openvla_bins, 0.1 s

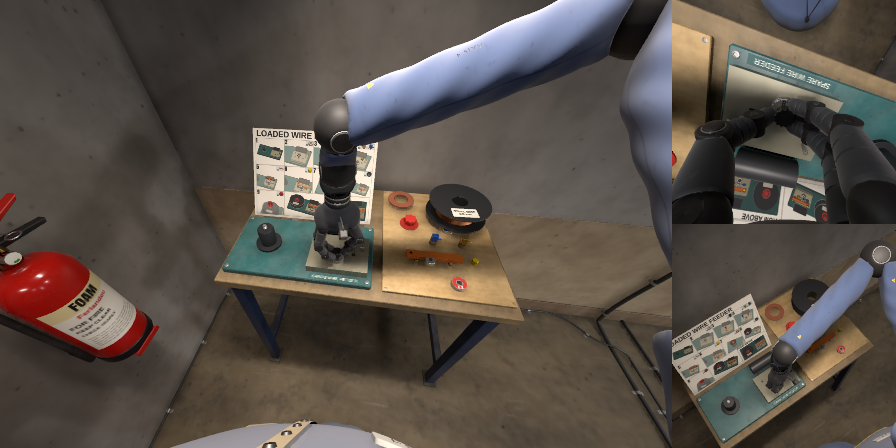R 3 74 690, 0 71 70, -99 8 -8, 14, tips 0 -22 176, 15 15 178, -15 14 178. Camera 613, 0 -71 -71

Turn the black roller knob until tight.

128 128 128 128 128 128 1 128 125 130 128 130 129 128 132 130
